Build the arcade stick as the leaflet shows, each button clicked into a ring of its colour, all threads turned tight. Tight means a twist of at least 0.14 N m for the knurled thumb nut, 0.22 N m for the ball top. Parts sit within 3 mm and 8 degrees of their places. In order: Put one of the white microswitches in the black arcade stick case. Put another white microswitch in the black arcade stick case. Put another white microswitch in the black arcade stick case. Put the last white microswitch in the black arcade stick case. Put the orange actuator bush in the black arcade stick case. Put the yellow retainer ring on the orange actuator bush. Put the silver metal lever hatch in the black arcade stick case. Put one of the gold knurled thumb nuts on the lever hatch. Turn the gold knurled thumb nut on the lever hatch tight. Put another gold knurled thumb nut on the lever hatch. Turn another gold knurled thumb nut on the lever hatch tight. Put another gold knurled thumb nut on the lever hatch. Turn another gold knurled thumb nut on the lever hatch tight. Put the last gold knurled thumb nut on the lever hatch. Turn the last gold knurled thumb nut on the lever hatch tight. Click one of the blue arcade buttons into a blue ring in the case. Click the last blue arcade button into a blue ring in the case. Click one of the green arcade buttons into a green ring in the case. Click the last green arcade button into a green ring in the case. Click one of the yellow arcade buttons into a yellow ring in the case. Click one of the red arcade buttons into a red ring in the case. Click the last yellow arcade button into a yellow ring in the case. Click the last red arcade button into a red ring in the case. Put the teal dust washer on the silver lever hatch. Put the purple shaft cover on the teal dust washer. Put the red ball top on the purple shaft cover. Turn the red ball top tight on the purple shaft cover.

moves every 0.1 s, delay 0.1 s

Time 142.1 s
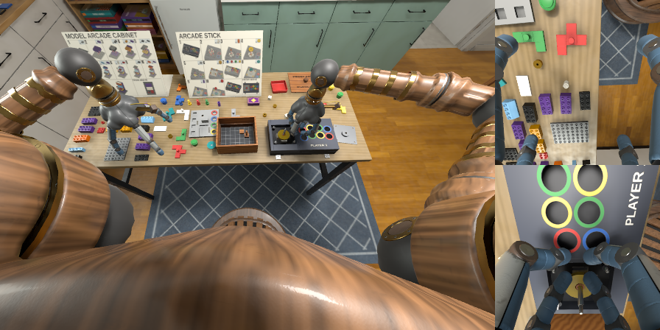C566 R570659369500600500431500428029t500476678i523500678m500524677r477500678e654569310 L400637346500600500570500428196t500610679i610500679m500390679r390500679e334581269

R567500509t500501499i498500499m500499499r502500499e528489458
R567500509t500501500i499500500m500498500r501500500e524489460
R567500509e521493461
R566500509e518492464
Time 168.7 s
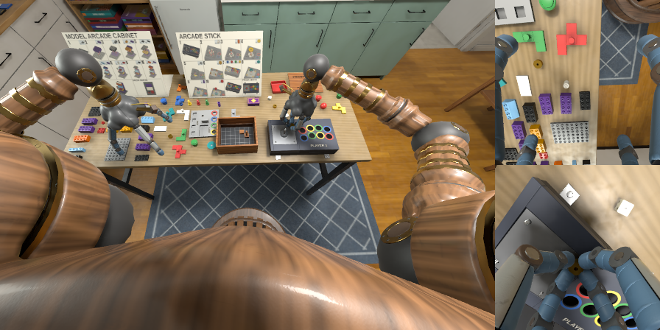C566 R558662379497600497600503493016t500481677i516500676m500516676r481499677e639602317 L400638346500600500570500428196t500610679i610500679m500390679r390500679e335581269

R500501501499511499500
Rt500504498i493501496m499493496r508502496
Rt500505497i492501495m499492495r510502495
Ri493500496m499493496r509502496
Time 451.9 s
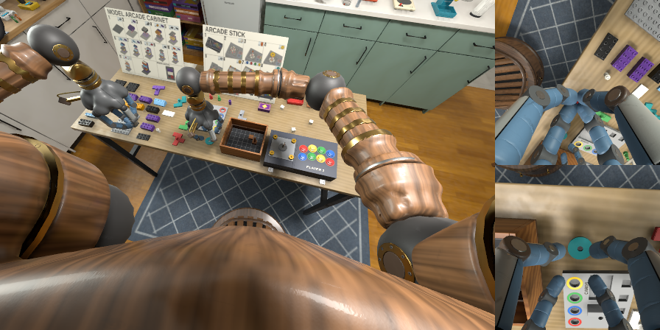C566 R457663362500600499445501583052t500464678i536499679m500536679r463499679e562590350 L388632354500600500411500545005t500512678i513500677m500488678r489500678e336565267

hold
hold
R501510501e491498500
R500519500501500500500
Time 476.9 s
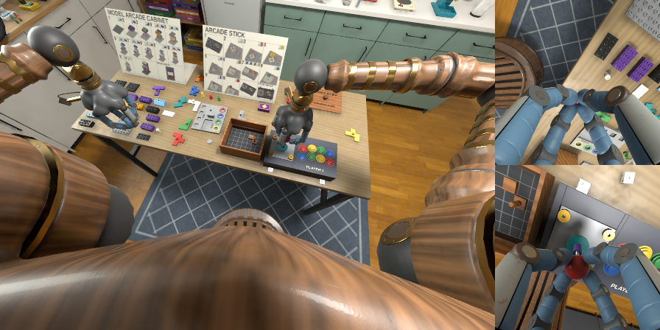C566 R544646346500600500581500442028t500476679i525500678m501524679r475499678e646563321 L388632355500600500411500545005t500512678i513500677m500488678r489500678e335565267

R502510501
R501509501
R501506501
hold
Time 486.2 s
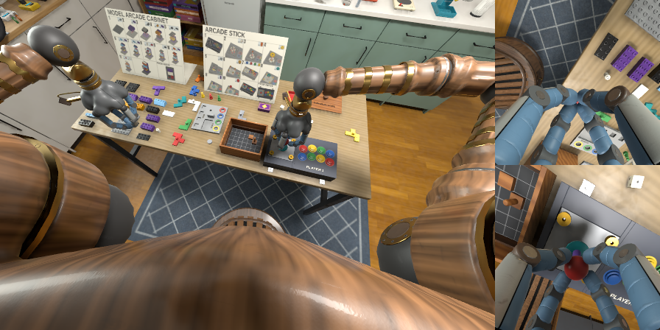C566 R545651346499600500584501446029t500475679i523500678m500524678r474500679e646559322 L388632355500600500411500545005t500512678i513500677m500488678r489500678e336565267

R502501501500519500500e495497505
R502501501500534500500i489500495m499488494
R502501501500544500500r516499493
R502501501500547500500e495504505
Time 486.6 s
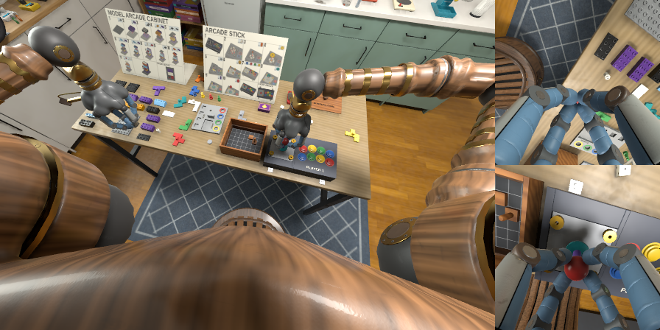C566 R545651346499600500559501419028t500476679i523500678m501524678r475501679e646562321 L388633355500600500411500545005t500512678i513500677m500488678r489500678e336565267

R502501502500547500500
R502501502499547500500
R502501502499547500500
R502501502500547499500m498487494r516498492e494505506
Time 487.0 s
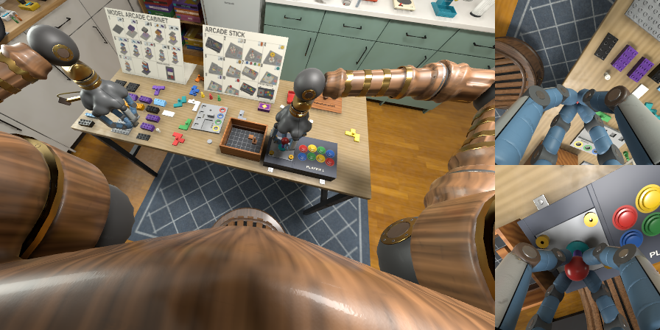C566 R545650346499600500492500400028t500476679i523500678m501524678r475501679e647566320 L388632355500600500411500545005t500512678i513500677m500488678r489500678e336565267

R502501502500548499500
R502501502500548500500
R502501502500547500500e495507504
R502501502500547499500
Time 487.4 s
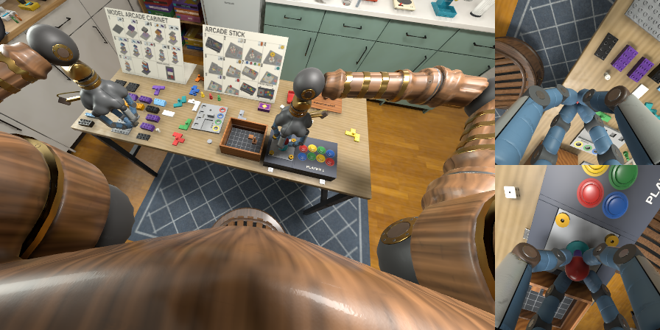C566 R545650346500600500435500424028t500476678i523500678m501524678r475501679e647569320 L388632355500600500411500545005t500512678i513500677m500488678r489500678e336565267

R502501502500547499500m497486493r516497492
R502501502500547500500e495507504
R503501502500547500500
R503501502500547499500
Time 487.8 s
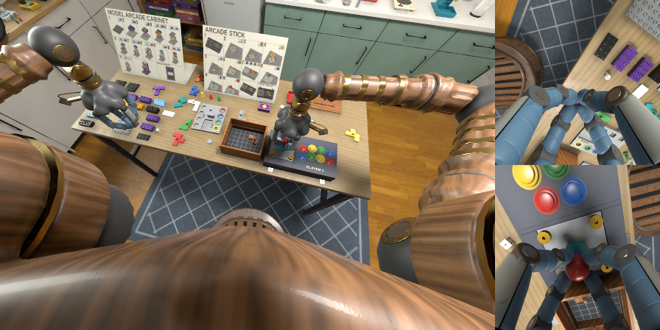C566 R545651346500600500400500494028t500476678i524500678m501524678r475501679e647575319 L388632355500600500411500545005t500512678i513500677m500488678r489500678e336565267

R502501503500547499500e494509505
R503501503500548500500
R503501502500549500500e495510503
R503501502500549499500
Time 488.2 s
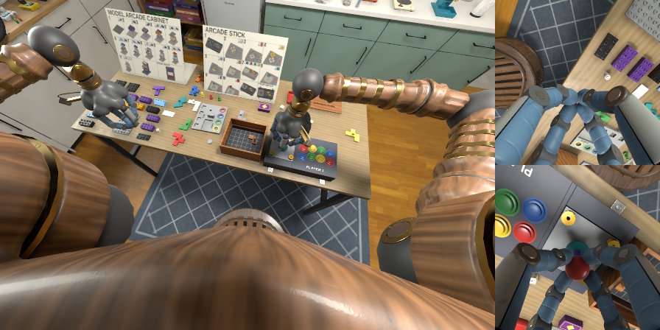C566 R545651346500600500421500561028t500476678i524500678m502524678r476501679e647581318 L388632355500600500411500545005t500512678i513500677m500488678r489500678e336565267

R503501502500549499500
R503501502500549500500e495511502
R503501502500549500500
R503501502500550499500
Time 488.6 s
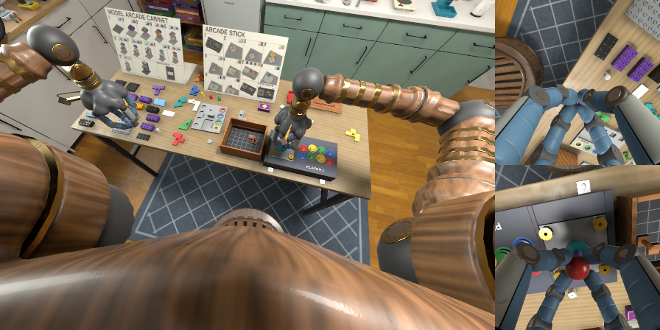C566 R545651346500600500483500599028t500476679i524500678m502524678r476501679e646587317 L388632355500600500411500545005t500512678i513500677m500488678r489500678e336565267

R503501502500550499500m495487493r514497493e493513503
R503501502500549500500
R503501501500549500500e493513502
R503501501500549499500
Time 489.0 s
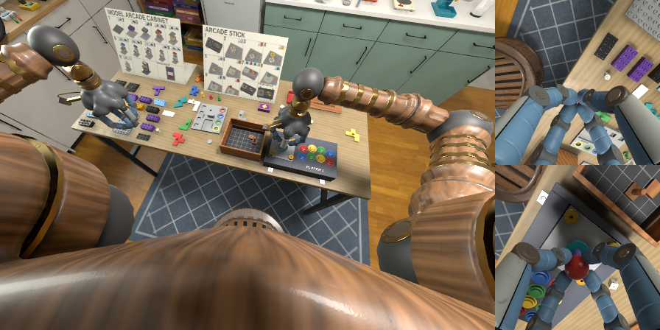C566 R545651346500600500546501589028t500475679i524499678m501523678r476500679e645593316 L388632355500600500411500545005t500512678i513500677m500488678r489500678e336565267

R503501501500549499500
R503501501500549500500e491515501
R503501501500548500500
R502501501500533500500
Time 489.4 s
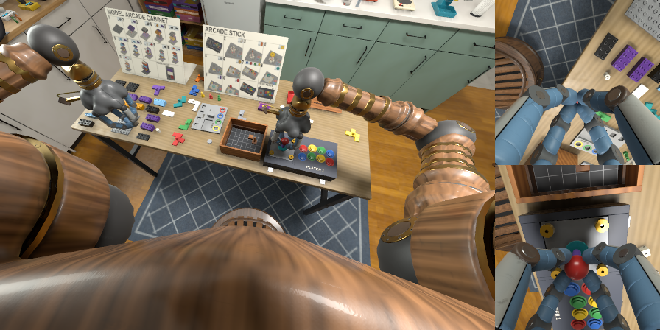C566 R545651346499600500597501525028t500475679i524499678m501523677r475499679e643602313 L388632355500600500411500545005t500512678i513500677m500488678r489500678e336565267

R502501501500513499500
hold
Ri490501495m496488494
Rt500510495i491500496m497490495r513499493
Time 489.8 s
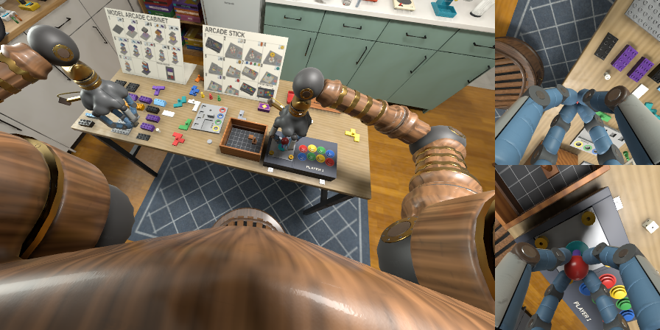C566 R545651346500600500600500505028t500475679i523499678m500523677r475499679e642604313 L388632355500600500411500545005t500512678i513500677m500488678r489500678e336565267

R502501501500499500500t500504498i496500498m499496498r506499497e498490508
R502501501500498500500t500499500i501500500m500501500r499500500e500484509
R502501501500497500500t500499500e499483510
R502502501500497500500t500499500i502500500m500502500r499500500e501483509
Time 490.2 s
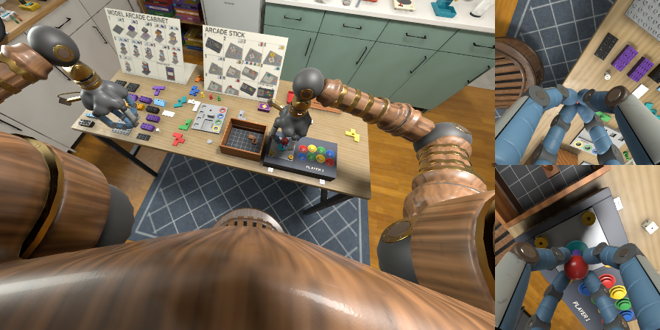C566 R545651347500600500600500506031t500473679i524499678m500524678r473499679e643601314 L388632355500600500411500545005t500512678i513500677m500488678r489500678e336565267

Rt500498500i502500500m500502500r498501500e499488508
R502502501500497500500t500496500i505500500m500505500r495501500
R501502501500495500500t500495499i505500500m500505500r495501499
R501501500500491500500t500497500i505500501m500505501r497501500
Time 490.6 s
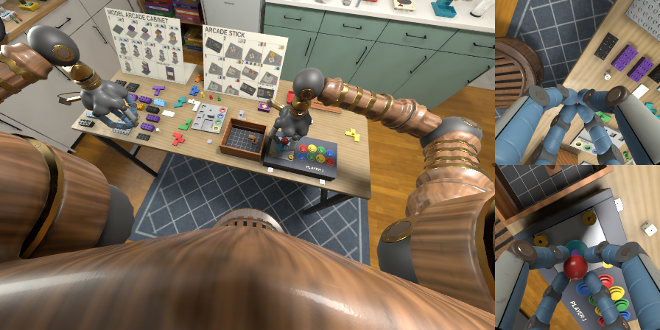C566 R545651347500600500599500512039t500469679i529499678m500528678r469499679e644596315 L388632355500600500411500545005t500512678i513500677m500488678r489500678e335565267

R501501500499477500500t500499500
R501502501499461501500m500502501e498483509
R501502502500453501500i501501500
R502501501500452500500
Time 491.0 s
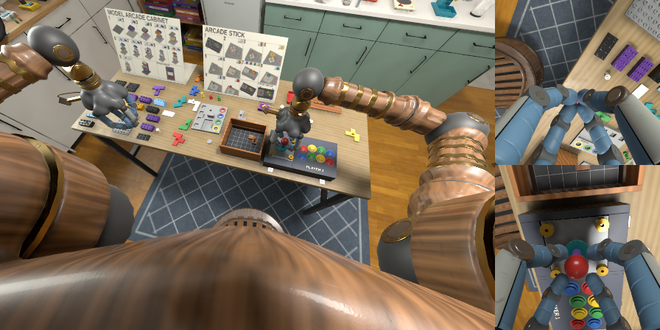C566 R545651347500600500586500551043t500468679i531499679m500531679r468500679e645593315 L388632355500600500411500545005t500512678i513500677m500488678r489500678e335565267

R501502500500452500500e498481510
R501502501500453500500
R501501501500453500500
R501501501499453500500e495483510
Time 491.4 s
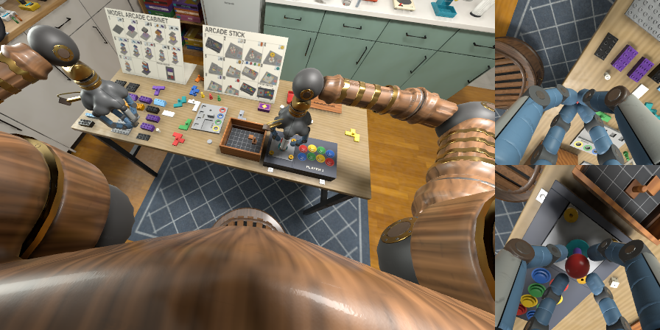C566 R545651346501600500522500598043t500468679i532500679m500531679r468500679e646585318 L388632355500600500411500545005t500512678i513500677m500488678r489500678e335565267

R501502501499453500500
R501502501500452501500e496482508
R501501501500452501500
R501501501500453500500
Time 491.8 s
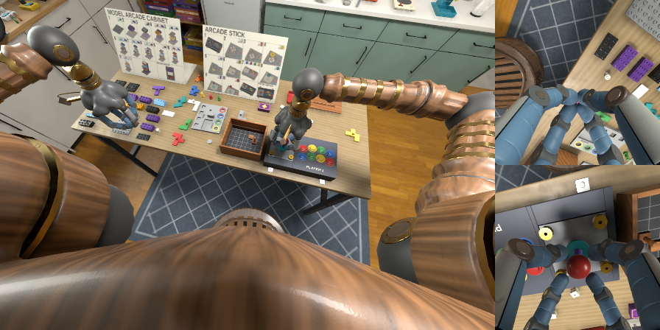C566 R545651347500600500460500592043t500468679i532500679m500531679r468500679e646579319 L388632355500600500411500545005t500512678i513500677m500488678r489500678e335565267

R501502501500453500500
R501502501500453500500m500501500e495484508
R502501501500453500500
R502501501500453500500
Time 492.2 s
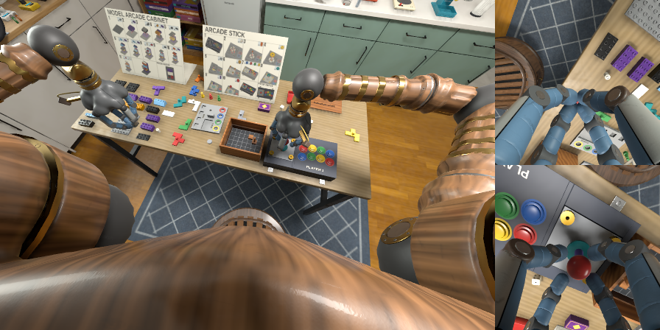C566 R545651347500600501406500534044t500468679i532500679m500531679r468500679e647573320 L388632355500600500411500545005t500512678i513500677m500488678r489500678e335565267

R501502500499453500500e494486508
R501502501500452500500
R501501502500452500500
R502501501500453500500e493487507
